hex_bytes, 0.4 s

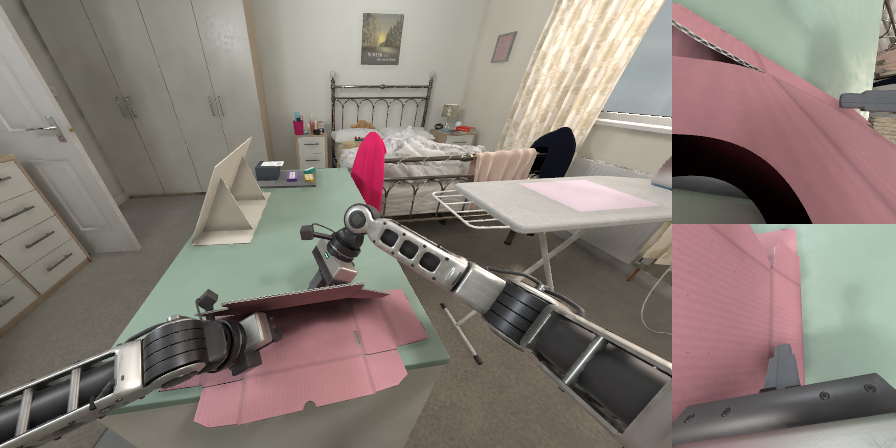R -57 401 342, -53 82 -20, -36 0 93, 0. L -124 436 266, 34 76 56, 85 -50 17, 0. Base. Head -8 32. Camera 458, 0 53 85, 100 0 0

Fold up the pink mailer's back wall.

800800800800800800FFF8F8550629800800800FD7800800800800800
